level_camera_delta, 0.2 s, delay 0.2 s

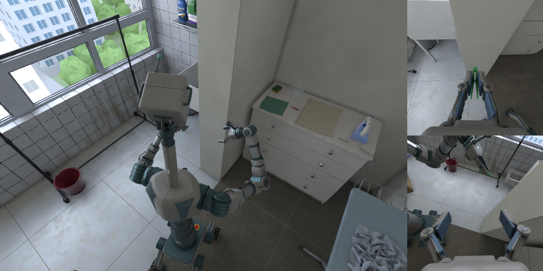R 118 1033 932, -72 58 39, 34 -19 92, 96. L -143 1151 1124, 52 64 57, 74 -1 -67, 12. Base. Camera 2117, 0 75 67, 100 0 0

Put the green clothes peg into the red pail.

R501500499500500500500 L501500499500500500488 B497541521
